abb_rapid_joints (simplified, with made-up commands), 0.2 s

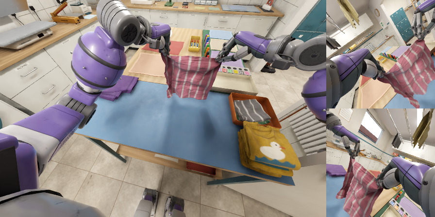R joints 65 50 -34 110 74 -46 7, 550 -112 287, 33 47 -82, 67 49 55, 0, tips 15 43 124, 23 50 126, 4 50 125, -13 47 122. L joints 64 29 -26 119 33 -83 25, 551 95 287, 39 -14 -91, -85 32 -42, 0, tips 12 -44 125, 22 -48 125, 1 -51 127, -13 -47 122. Torso joints 496. Base. Camera 123 14 500, 58 13 -80, 21 -98 0
T_ROB_R: MoveAbsJ [65.2,49.8,-34.3,110.1,73.7,-46.0,6.6], v10, fine, tool0;
T_ROB_R: g_MoveTo 0.0;
T_ROB_R: Set_thumb [15.2,43.1,123.9];
T_ROB_R: Set_index [23.0,50.1,125.7];
T_ROB_R: Set_middle [4.0,49.9,125.4];
T_ROB_R: Set_ring [-12.9,47.4,121.6];
T_ROB_L: MoveAbsJ [64.0,28.7,-26.4,119.4,33.1,-83.1,24.6], v10, fine, tool0;
T_ROB_L: g_MoveTo 0.0;
T_ROB_L: Set_thumb [12.2,-43.6,125.0];
T_ROB_L: Set_index [22.0,-47.6,124.8];
T_ROB_L: Set_middle [1.2,-50.5,127.2];
T_ROB_L: Set_ring [-12.6,-46.7,121.8];
Set_torso [496.1];
Set_base [0.0,0.0,0.0];

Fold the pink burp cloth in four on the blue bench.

T_ROB_R: MoveAbsJ [65.3,49.7,-34.3,110.2,73.4,-46.1,6.9], v50, fine, tool0;
T_ROB_R: Set_thumb [18.5,67.9,112.2];
T_ROB_R: Set_index [18.9,33.4,118.0];
T_ROB_R: Set_middle [4.7,41.9,121.2];
T_ROB_R: Set_ring [-12.9,48.1,121.6];
T_ROB_L: MoveAbsJ [63.9,28.9,-26.3,119.5,33.2,-83.0,24.6], v50, fine, tool0;
T_ROB_L: g_MoveTo 0.2;
T_ROB_L: Set_thumb [17.6,-72.8,112.0];
T_ROB_L: Set_index [19.2,-31.5,116.6];
T_ROB_L: Set_middle [4.4,-39.0,121.3];
Set_base [5.0,-7.8,0.0];
